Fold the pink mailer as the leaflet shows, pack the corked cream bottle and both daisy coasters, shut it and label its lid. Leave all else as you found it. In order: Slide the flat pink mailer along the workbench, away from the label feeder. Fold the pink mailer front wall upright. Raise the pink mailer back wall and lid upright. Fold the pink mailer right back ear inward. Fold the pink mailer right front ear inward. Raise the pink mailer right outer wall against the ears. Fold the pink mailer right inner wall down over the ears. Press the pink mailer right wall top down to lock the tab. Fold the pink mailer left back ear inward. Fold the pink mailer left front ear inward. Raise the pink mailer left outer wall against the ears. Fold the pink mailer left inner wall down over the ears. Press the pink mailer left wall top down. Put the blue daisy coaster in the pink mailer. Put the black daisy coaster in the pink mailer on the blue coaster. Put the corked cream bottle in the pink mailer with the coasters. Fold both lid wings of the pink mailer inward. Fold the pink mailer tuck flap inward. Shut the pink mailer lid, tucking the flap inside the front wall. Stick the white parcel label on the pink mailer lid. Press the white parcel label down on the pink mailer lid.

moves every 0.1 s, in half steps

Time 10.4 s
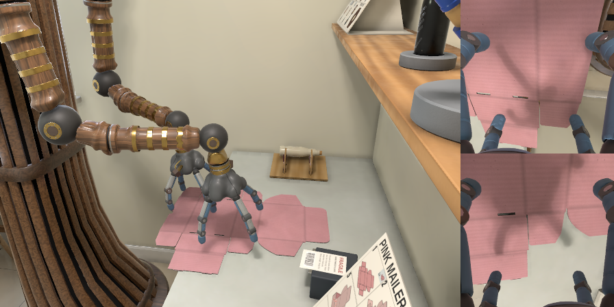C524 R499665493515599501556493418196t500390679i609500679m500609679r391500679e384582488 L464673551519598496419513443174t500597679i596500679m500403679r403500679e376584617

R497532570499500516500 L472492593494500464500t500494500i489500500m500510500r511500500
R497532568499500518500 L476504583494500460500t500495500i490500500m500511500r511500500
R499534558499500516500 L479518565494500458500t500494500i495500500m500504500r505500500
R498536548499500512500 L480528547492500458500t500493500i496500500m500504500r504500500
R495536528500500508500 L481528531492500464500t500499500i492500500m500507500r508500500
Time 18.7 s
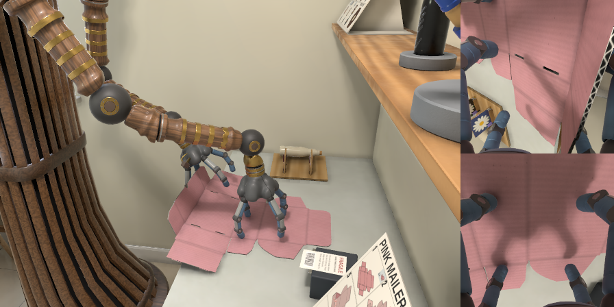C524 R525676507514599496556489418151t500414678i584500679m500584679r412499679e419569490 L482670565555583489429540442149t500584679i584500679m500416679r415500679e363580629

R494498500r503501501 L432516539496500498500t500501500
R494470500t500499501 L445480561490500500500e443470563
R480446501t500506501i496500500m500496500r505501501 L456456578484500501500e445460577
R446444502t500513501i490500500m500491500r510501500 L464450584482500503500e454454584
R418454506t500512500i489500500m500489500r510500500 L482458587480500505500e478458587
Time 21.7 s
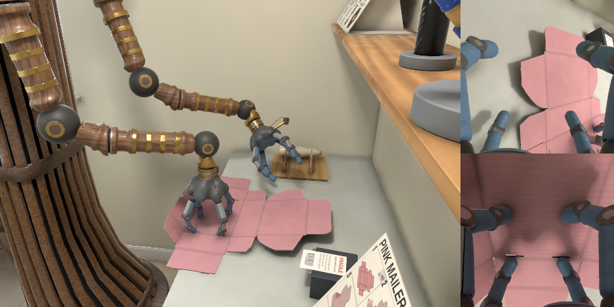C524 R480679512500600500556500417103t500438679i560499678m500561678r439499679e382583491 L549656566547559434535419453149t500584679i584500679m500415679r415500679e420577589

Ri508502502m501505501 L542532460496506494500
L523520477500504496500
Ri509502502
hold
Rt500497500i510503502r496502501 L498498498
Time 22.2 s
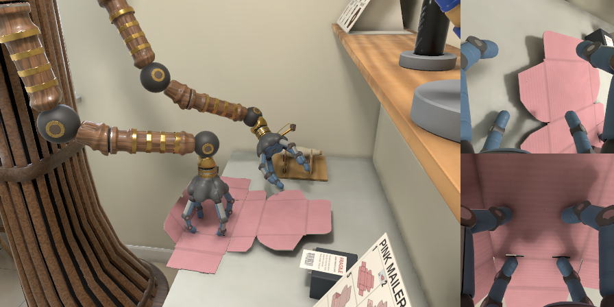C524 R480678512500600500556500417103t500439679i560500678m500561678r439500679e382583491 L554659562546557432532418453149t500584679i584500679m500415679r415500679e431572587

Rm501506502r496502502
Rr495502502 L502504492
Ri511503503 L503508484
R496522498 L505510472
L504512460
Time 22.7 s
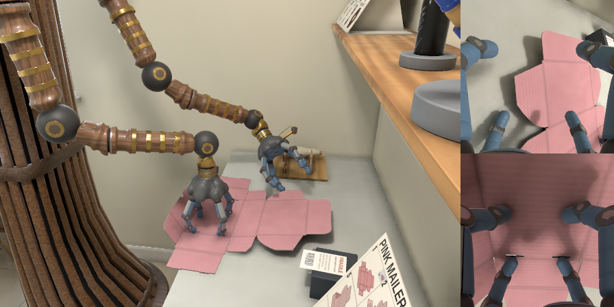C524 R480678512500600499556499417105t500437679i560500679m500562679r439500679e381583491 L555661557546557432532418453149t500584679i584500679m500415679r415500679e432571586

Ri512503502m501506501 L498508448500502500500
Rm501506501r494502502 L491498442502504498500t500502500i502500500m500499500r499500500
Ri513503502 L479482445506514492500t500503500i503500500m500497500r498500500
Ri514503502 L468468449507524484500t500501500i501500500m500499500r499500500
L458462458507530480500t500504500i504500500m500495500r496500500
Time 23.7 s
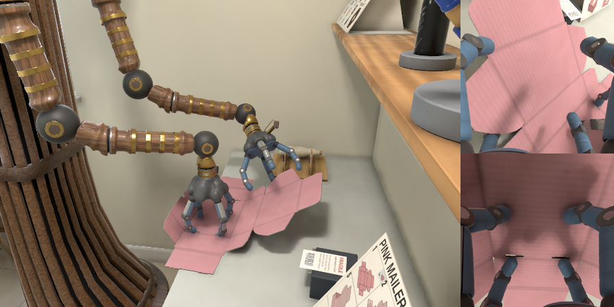C524 R481678512501600500556499417110t500437679i562502679m500566679r438500678e381583491 L534648537531556423480425437171t500592679i591500679m501401678r408500679e414579588

Rt500501501i516500502m501501501r493503502 L443478489507532476500t500506500i506500500m497499502r493500500
Rt500501500i514499502m502500501 L444484493507532476500t500501500i502500500m497505502r499500500
L444486499509530476500t500506500i507500500m498499502r493500500
Ri510499501m502499500 L442486503509530478500t500502500i502500500m498505502r499500500
Ri509499501 L442490507509532478500t500507500i507500500m498501502r493500500
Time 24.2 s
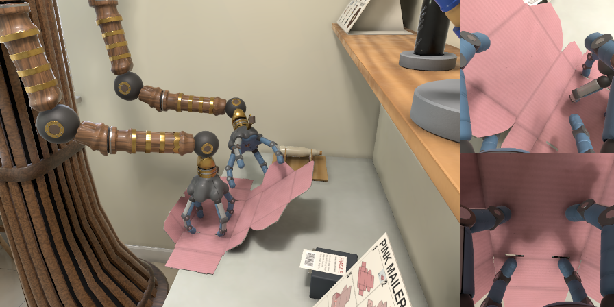C524 R481678511501600500556499417109t500437679i566501679m500565679r436500679e381583491 L518644537522557421445441442183t500598679i597500679m500395678r403500679e402583599

Rm501499500r496502502 L444492511509532478500t500502500i502500500m498507502r498500500
Rt500502499i508498501m501498500 L445494515507532478500t500506500i507500500m498502502r493500500
Ri507498501 L445498517509532476500t500502499i501500499m498507502r499500499
Rt500502500i506498502m500498500r497502502 L445502519509532476500t500506500i506500500m499502503r494500500
Rt500499500i505498502m500498500 L447504522509532478500t500502500i501500500m500507503r499500500
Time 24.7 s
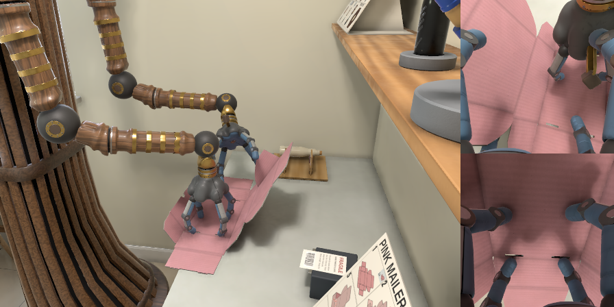C524 R481678511500600499556499417106t500439678i566501679m501564679r436500679e382583491 L504644541513561422419461456193t500604679i602500679m498391678r398500679e394584610

Rm500497500 L449508524511534477500t500506500i507500500m501503503r493500500
Rt500499500i504498502m500498500r498502502 L451510526511534475500t500501500i501500500m501508503r499500500e482498537
Ri504498502m499499500 L453514528509532476500t500504500i504500500m501505504r496500500
Ri503498502r499502502 L455516530509532476500m502507504r498500500
Ri503498502r500502502 L457518532511534475500t500502500
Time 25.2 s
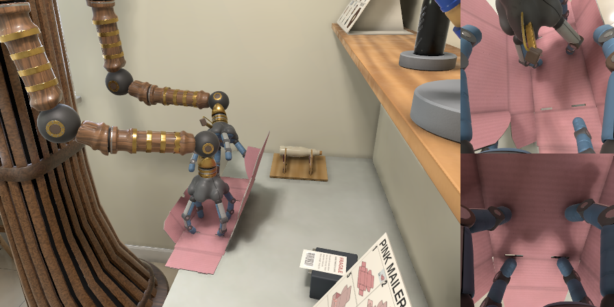C524 R481678511500600499556499417105t500438679i565501679m500562679r435500679e382583491 L491647550505567426403486482196t500610679i609500679m498386678r391500679e387583622

Ri502497502 L461520532511534475500m502510504
Rr501502502 L465522532511532475500m503510503
Ri501497502 L469522531511532473500m504511503
Rr502502502 L475528523507524470500m504511503
Ri500497502r502502501 L480534511500514464500
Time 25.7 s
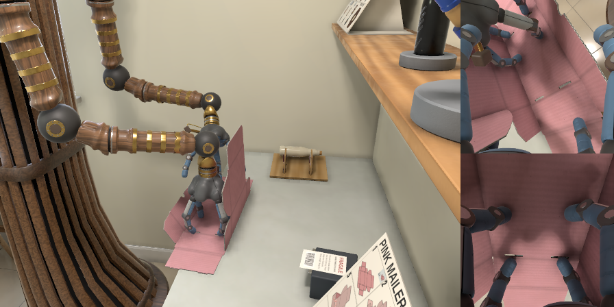C524 R481678512500600499556499417105t500438679i565500679m500562679r435500679e382582491 L483654559504573431401513509196t500610679i610500679m497391679r390500679e381582633

Rr503502501 L486532503498506466500m505508502
Ri500497501r504502501 L492526496501502472500m506507502e476488537
Ri499497501 L512516491497500482500m507506502
Rm500501500r505502501 L533506486492502494500m507505502
Ri498497501 L539502486484506503500
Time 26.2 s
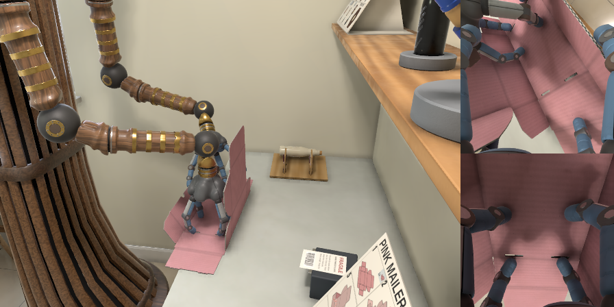C524 R481678512500600499556499417105t500438679i565500679m500562679r435500679e382582491 L486659559517567428406534509196t500610679i610500679m499392680r390500679e378580638

Ri497497501 L531500487478510505500m506504501
Rr506502501 L519498487474512505500t500499500
Rr506502500 L512498489474512505500m506504501
Ri496497500r507502500 L507500488472512505500
L507502486470512507500m506501501r495502499
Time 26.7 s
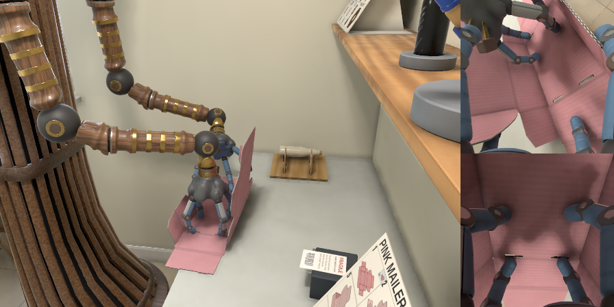C524 R481678512501600499556499417105t500438679i565501679m500562679r435500679e382582491 L490658558509551414406532509196t500610678i610500679m500394680r396498680e388583622

Ri495496500r508502500 L503504486474510507500m506500500r493503498
Rr508502500 L499504484478510505500t500498501r490504497
Ri494496500r509502500 L497502484484508503500m504501500r487505495
Lr484505494
Ri493496501r510502500 Lr483505494
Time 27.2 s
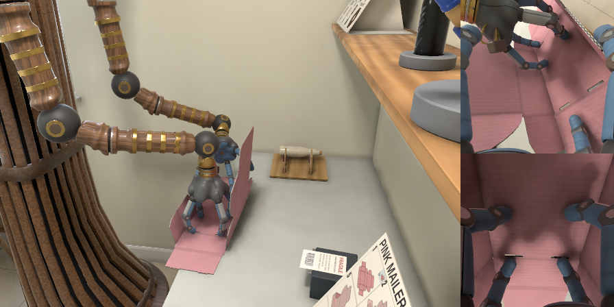C524 R481678511500600499556499417105t500438679i565500679m500562679r435500679e382582491 L491657557503538408406531510196t500610679i610500679m502390679r398498681e397583607

Lm502503501r482505493
Ri492496501r511502500 Lm502503501r481506493
Ri491496500 Li499500500m501502501r485505494
Rr512502500 L498508492498502506500t500499500i493500500m499501500r498503497
Ri490496500 L500510492i488500500r505502498
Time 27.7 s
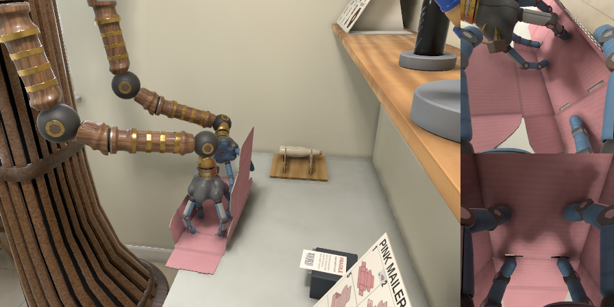C524 R481678511501600499556499417105t500438679i564500679m500562679r435500679e382582491 L491657556502539408406531511196t500610679i607500679m502389678r398498681e398583606

Rr513502500 L500512492498500508500i489500499r507502498
Ri491498500 L502512492498500510500i490500499m499502501r509502499
L504510494498500510500t500498501i499500500m499504502r499501500
Ri494500501m501500500 L506508494500500508500t500490503i492500503m499516505r504501502
Ri495500501r505501501 L506510496502500508500t500482504i483500503m500528507r511501502
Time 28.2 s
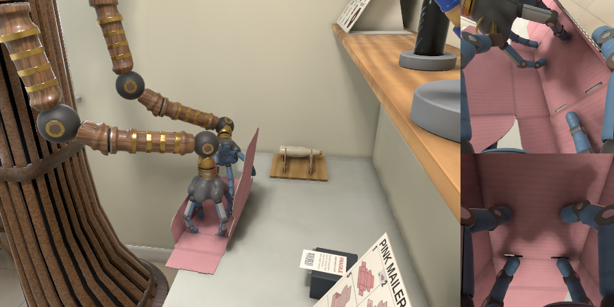C524 R481678511501600500556499417105t500438679i560498679m499562679r443501678e382583491 L492660556500539408404524511193t500605680i593500680m500393680r412499681e403582601

Rr503500501 L506512494502500508500t500479505i475500503m501532507r517500502
Ri496500501r502500501 L506512494500500508500t500485503m502524505r515501501
Ri496501501r501500501 L506510494500500508500t500484500i483500499m501520500r518501499
Ri497501501r501499501 L508508494502500506500t500481499i488500497m500514498r514501497
Ri498502501r500499501 L508506494502500504500t500480499i490500497m498512497r512500497
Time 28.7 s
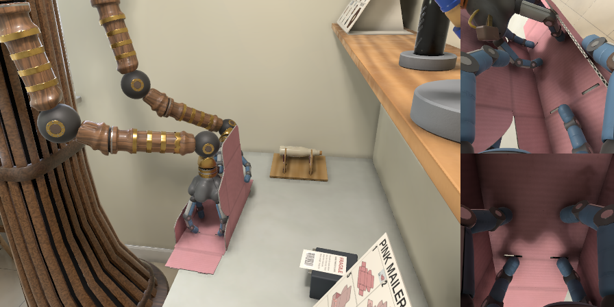C524 R481678512501600500556499417104t500439679i559498679m500562679r442501678e382582491 L493662555496539408402517512156t500594681i566500681m503418683r434500681e410581597

Rm501500500r499499501 Lt500492501i501500500m499502500r499500500
Rt500497500i500504500 L506502498t500503502i508500502m499496502r490499502
Rr498499501 L506502500t500504502i510500503m499495503r488500503
Rt500497501i501505501r497499502 Lt500503501
Ri501505501r496499502 Lt500500501
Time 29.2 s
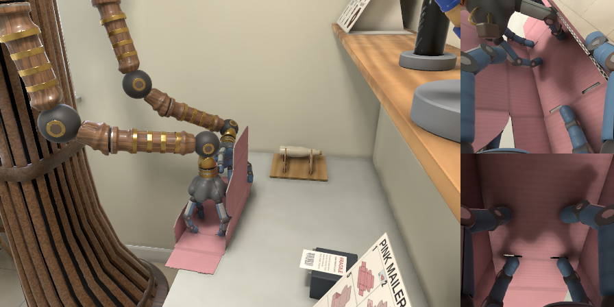C524 R481679512500600500556499417104t500439679i560498678m500562679r442501678e382582491 L494663555496540408402516512170t500599681i572500682m503410684r429500682e411580596

Ri502505501r495499502 Lm499504501
Rr494499502 Lt500498501m499505501r496499499
Ri503505502r493498502 Lt500496501m499506501
Rt500496501 Lr495499500
Ri504504502m502500501r492498502 Lt500495501m498507502r494499500
Rt500496500i504503501r491498502 Lm498508502
Ri504503501r490498502 Lt500496501r494499500
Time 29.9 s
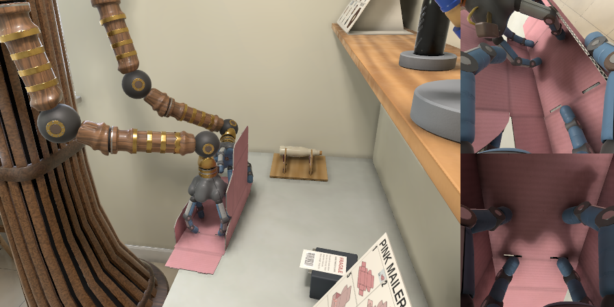C524 R481678512501600500556500417104t500438679i561501679m500562679r442500678e382582491 L494663555496540408402517512169t500598682i572500683m502410685r429500682e411581597

Ri504502501 Lt500497501m499508501r493499500
Ri504502501r489498502 Lt500498501m499508501
Ri504502501r488499502 Lt500499501r493499499
Ri504501501r487499502 Lt500499501r493499499
Rm501502500r486499502 Lt500499501
Rr485499502 Lt500499501r492499500
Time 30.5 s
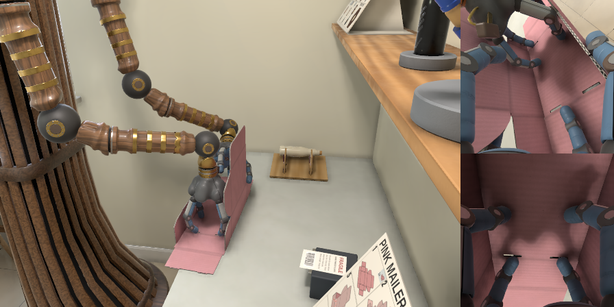C524 R481678511501600500556499417105t500437679i563502679m500561679r442500678e382582491 L494663555496540408402517512167t500600682i572500683m502413685r428500682e411581596

Ri503500501 Lr492499499
Ri502499501r484499502 Lt500499500r491499499
Rr483499502
hold
Rt500499500i501498501m501500500r490499502 Lm500505500
R488514499t500504500i496498500m500495500r501500501 Lr491499499
R488500495t500505500i495498500r504500501
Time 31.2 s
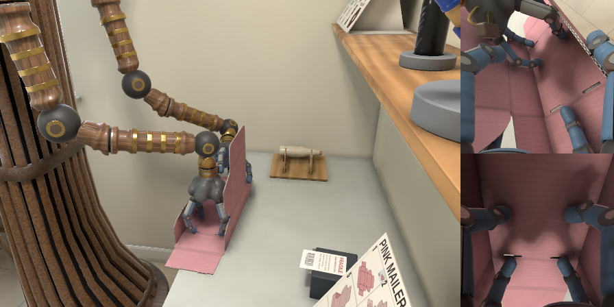C524 R481678511500600500556499417105t500437679i564502679m501561679r436500679e382583491 L494663555496540408402517512168t500602682i572500683m502415685r428500682e411581597

R485476483506502500500i495498500r505500500 Lt500499501r490499500
R487448469514504497500t500505500i495499500m500496500r505500500 Lm499503501
R484432457520506495500t500504500i495500500r505500500 L498502498t500498501r489499500
R484430449524508495500t500502499m500496499r504500499 Lr489498499
R484448447522496491500t500514497i479500495m500479495r521500495
